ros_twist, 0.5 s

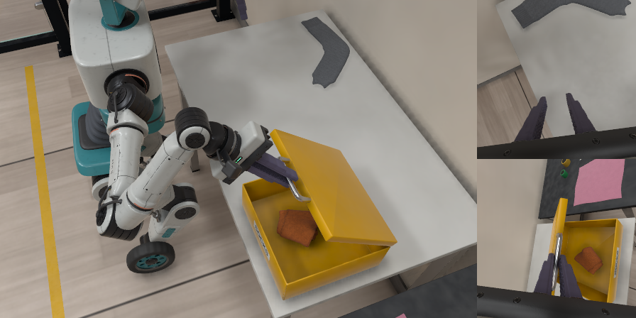R 351 -580 325, 72 -16 -68, -69 -6 -72, 12. L 498 280 125, 20 -4 -98, -21 -98 0, 42. Base. Camera 110 -1053 1107, 16 57 -81, 96 -27 0

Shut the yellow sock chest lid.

right_twist: {linear: {x: -0.118, y: -0.010, z: -0.198}, angular: {x: -0.02, y: 0.27, z: 0.01}}
right_gripper: {position: 0.009}
left_twist: {linear: {x: 0.000, y: 0.000, z: 0.000}, angular: {x: 0.00, y: 0.00, z: 0.00}}
left_gripper: {position: 0.042}
cmd_vel: {linear: {x: 0.000, y: 0.000}, angular: {z: 0.000}}
